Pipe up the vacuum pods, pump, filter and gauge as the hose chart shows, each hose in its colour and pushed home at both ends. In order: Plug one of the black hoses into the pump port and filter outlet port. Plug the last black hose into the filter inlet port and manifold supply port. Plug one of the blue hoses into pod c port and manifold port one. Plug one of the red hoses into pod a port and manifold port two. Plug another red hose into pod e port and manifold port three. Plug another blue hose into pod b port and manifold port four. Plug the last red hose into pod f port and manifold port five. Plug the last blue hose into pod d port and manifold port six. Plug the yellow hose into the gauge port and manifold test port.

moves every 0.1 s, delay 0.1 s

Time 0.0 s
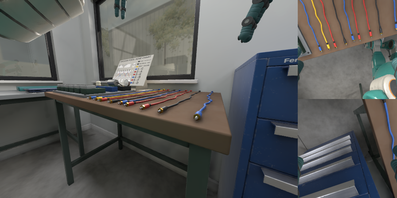C509 R561474291501600500442500581126t500425646i512574647m488574647e592428225 L483437340499600500558501418126t500575645i512426647m488426647e424414314 E554510

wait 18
Rt500501500i500499500m500499500 Lt500499500i500501500m500501500
Rt500509500i500491500m500491500 Lt500491500i500509500m500509500
Rt500512500i500488500m500488500 Lt500488500i500512500m500512500
Rt500511500i500489500m500489500 Lt500489500i500511500m500511500
Rt500508499i500490499m500490499 Lt500492500i500511500m500511500
Rt500507500i500489500m500489500 Lt500493500i500511500m500511500
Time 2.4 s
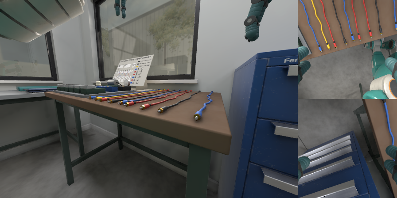C509 R561474291501600500442500581109t500436646i512562647m488562647e592428225 L483437340499600500558501418109t500564646i512438647m488438647e424414314 E554510

Rt500506500i500489500m500489500 Lt500494500i500511500m500511500
Rt500506500i500488500m500488500 Lt500494500i500511500m500511500
Rt500507500i500489496m500489496 Lt500494500i500511497m500511497
Rt500508500i500489492m500489492 Lt500493499i500511492m500511492
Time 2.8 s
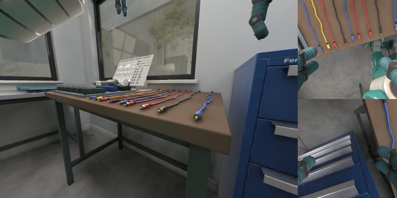C509 R561474291501600500442500581088t500444646i512549647m488549647e592428225 L483437340499600500558501418089t500556646i512450647m488450647e424414314 E554510

Rt500508500i500487485m500487485 Lt500492500i500512487m500512487
Rt500509497i500488487m500488487 Lt500491497i500512487m500512487
Rt500509493i500489492m500489492 Lt500491494i500511491m500511491
Rt500509490i500490497m500490497 Lt500491491i500510496m500510496
